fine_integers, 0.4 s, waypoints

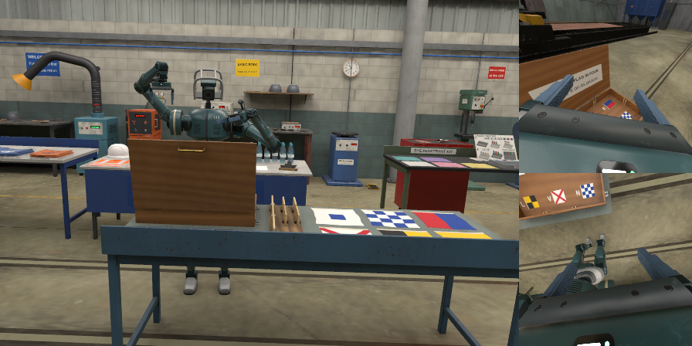R 329 -256 591, 0 0 -100, 0 -100 0, 110. L 531 126 503, 62 -76 -20, -78 -60 -16, 110. Base. Camera 2736 190 663, -98 6 -20, 6 100 3
32904,-25568,59140,-31407,21,-10,11000,53132,12575,50305,18498,-10771,16363,11000,0,0,0

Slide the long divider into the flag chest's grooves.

32909,-25562,59157,-31414,19,-10,11000,51710,24812,34179,25549,-7207,9382,11000,-8,-21,0
